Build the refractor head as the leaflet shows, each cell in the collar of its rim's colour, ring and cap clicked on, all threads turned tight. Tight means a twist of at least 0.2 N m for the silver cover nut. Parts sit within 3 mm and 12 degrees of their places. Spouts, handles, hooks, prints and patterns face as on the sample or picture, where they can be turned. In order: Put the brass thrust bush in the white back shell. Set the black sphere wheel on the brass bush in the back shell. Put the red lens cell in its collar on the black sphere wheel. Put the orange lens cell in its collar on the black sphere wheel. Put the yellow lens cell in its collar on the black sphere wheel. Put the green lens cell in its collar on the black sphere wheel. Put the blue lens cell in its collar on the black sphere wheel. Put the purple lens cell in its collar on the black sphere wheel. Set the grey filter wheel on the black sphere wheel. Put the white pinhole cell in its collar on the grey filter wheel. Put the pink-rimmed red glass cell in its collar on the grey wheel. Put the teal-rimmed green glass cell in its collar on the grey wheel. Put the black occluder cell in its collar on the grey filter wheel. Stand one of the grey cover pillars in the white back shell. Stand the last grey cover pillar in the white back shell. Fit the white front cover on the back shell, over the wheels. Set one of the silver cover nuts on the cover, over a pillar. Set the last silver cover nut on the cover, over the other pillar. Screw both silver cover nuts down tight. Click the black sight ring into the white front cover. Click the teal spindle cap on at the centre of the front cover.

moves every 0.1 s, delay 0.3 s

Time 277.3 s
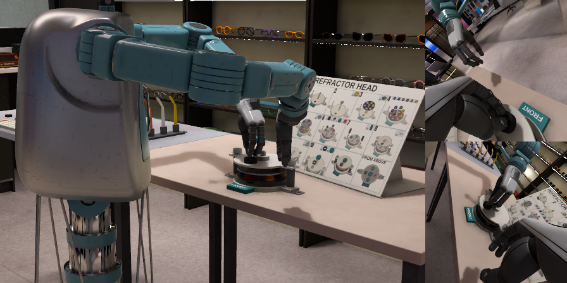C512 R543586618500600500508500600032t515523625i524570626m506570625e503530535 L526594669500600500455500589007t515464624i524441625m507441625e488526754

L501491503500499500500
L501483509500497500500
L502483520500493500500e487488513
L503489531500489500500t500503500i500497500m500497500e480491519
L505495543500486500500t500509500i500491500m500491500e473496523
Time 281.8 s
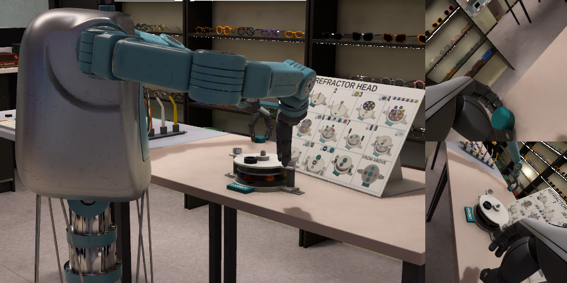C512 R543586618500600500508500600032t515523625i524570626m506570625e503530535 L544614815500600500420500441037t515480624i524428625m507427625e466536770

Lt501495500i500503500m499501500
Lt501487498i500507499m499503499
Lt501486498
Lt501489498
Lt501488497i499507498m500505498
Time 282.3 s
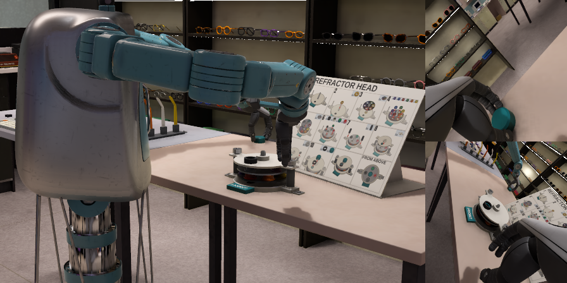C512 R543586618500600500508500600032t515523625i524570626m506570625e503530535 L544614814500600500420500441034t515479625i524429626m506430625e466536770

Lt501487497
Lt501485497i499509498m500507498
Lt501484497
hold
Li498509498
L500498500t501483496m500507498
L500490500i498510498
L500480499m500508498
L498475492500502500500t501482496
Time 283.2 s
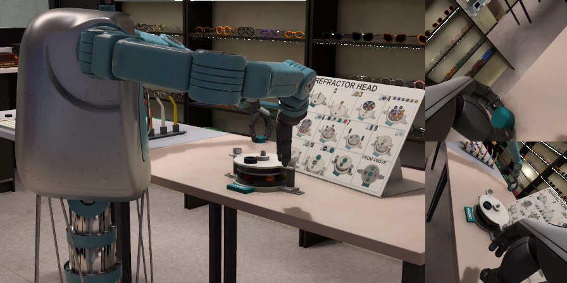C512 R543586618500600500508500600032t515523625i524570626m506570625e503530535 L544614814500600500420500441033t515478624i524430625m506430625e465536770

L495476483500505500500
L491483470500510500500t501481495m500508497
L488489458500513500500t501480495i499511497m500509497
L487492450500515500500e472491509
L488492447499515500500e475492506
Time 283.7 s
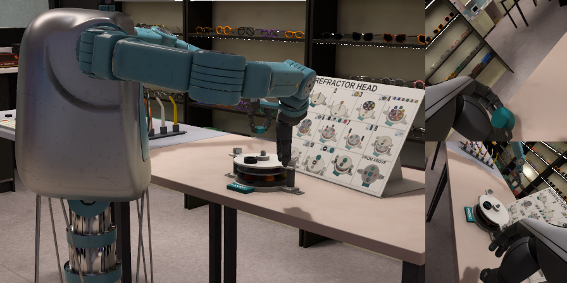C512 R543586618500600500508500600032t515523625i524570626m506570625e503530535 L542603807500600501415500447033t515478624i524430625m506430625e456529775

L489493446499516500500e480496504
L490493446499516500500e485497503
L491493446499516501500
L492493446499516501500
L493492446499516500500
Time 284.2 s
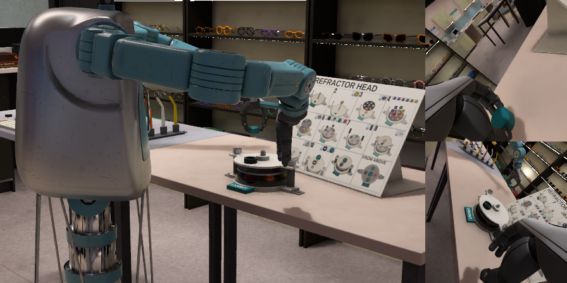C512 R543586618500600500508500600032t515523625i524570626m506570625e503530535 L535599780501600501404501472032t515478624i525430625m506431625e444526779

L493493446499515500500
L495493446500515500500
L497493445500516501500
L498492445499516501500
L499492446499516500500e521494496
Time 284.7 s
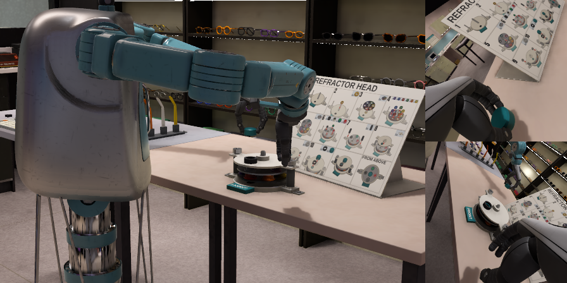C512 R543586618500600500508500600032t515523625i524570626m506570625e503530535 L531595751500600501400500501032t515478624i525430625m506431625e443525779

L500493446499516500500e524494495
L501492446500516500500e529495492
L502493446500515500500
L504492446500515500500
L505492446499516500500
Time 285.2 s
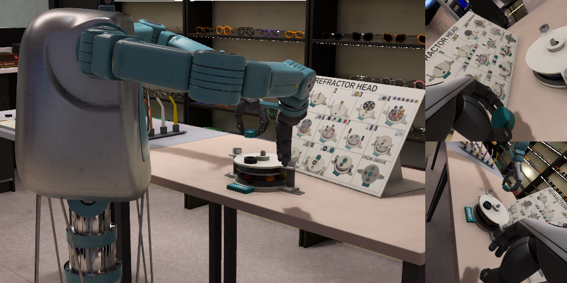C512 R543586618500600500508500600032t515523625i524570626m506570625e503530535 L531591722500600501405500530032t514478624i525430625m506431625e455524776

L506492446499516500500
L507492447499515500500e538494477
L507494450500514500500e537494474
L507498457500513500500e531496476
L505503465499510500500
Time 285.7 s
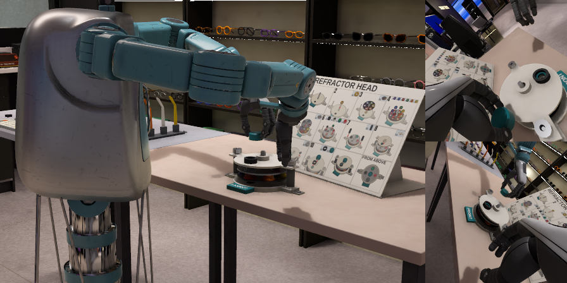C512 R543586618500600500508500600032t515523625i524570626m506570625e503530535 L533587693500600500417500556032t514478624i525430625m506431625e474522766

L504506478499507500500
L502507488
L501504495500502499500
hold
L500500500500500500500
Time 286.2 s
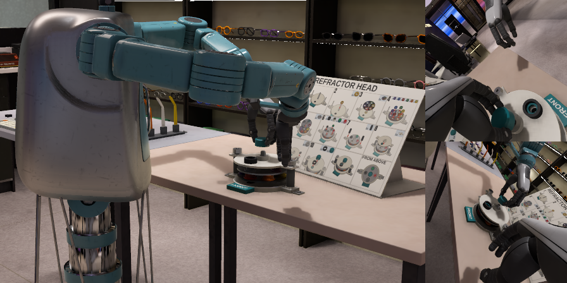C512 R543586618500600500508500600032t515523625i524570626m506570625e503530535 L535588677500600500427500568032t514478624i525430625m506431625e486522757

hold
L500501500
L500507501
L500512501
L501512501
L501509500
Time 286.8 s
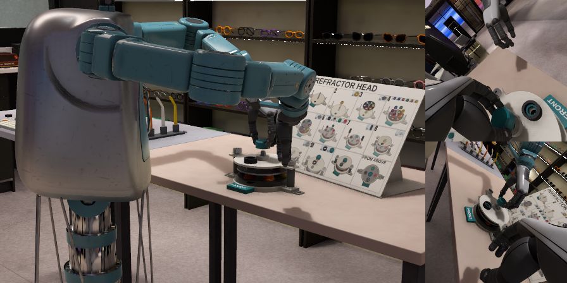C512 R543586618500600500508500600032t515523625i524570626m506570625e503530535 L536589677500600500428500569032t514478624i525430625m506431625e486523756

hold
hold
hold
Lt502485497i498508499m500507498
Lt500495499i499503499m500502499
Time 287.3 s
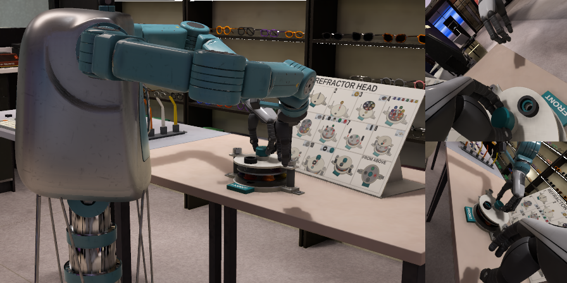C512 R543586618500600500508500600032t515523625i524570626m506570625e503530535 L536594677500600500428500569032t514478624i525430625m506431625e486525756

Lt500501500i500499500m500499500
Lt500501500m500499500
Lt500501500i500498500m500498500
Lt500502500i500498500m500498500
Lt500505500i500494500m500493500
Lt500506500i500494500m500493500
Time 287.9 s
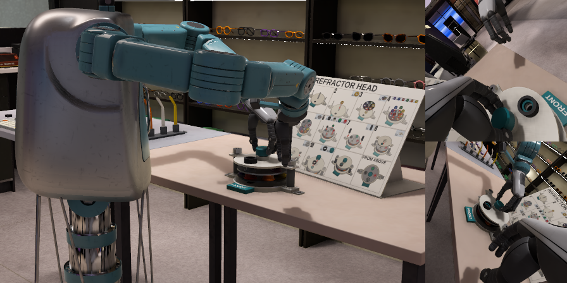C512 R543586618500600500508500600032t515523625i524570626m506570625e503530535 L536594677500600500428500569037t515480624i524428625m506428625e486525756

Lt500504500
hold
Lt501500500i499499500
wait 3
L499498500
L499495500
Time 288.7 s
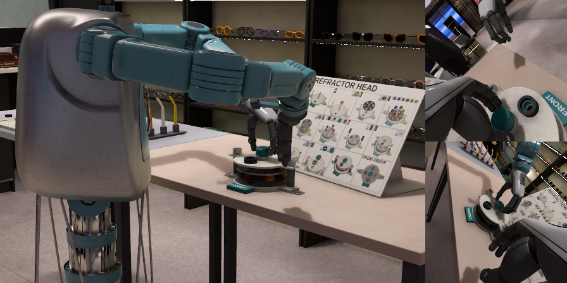C512 R543586618500600500508500600032t515523625i524570626m506570625e503530535 L536594677500600500428500569049t515485624i524421625m506421625e486525756

L500492501
L500491501
L499492500
L499494500500500501500
hold
hold
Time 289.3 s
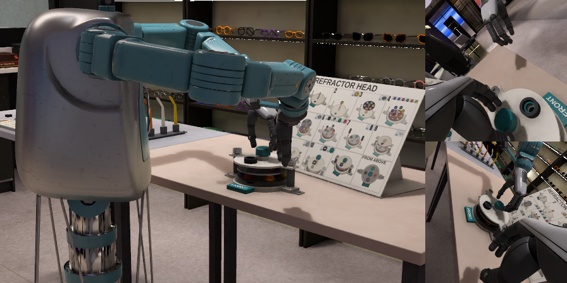C512 R543586618500600500508500600032t515523625i524570626m506570625e503530535 L535590677500600500427500569049t515485624i524421625m506421625e486523757

hold
Lt500494500i500506500m500506500
Lt500488500i500511500m500511500
Lt500488500i500512500m500512500
Lt500489500i500512500m500512500
Lt500490500i500505500m500505500
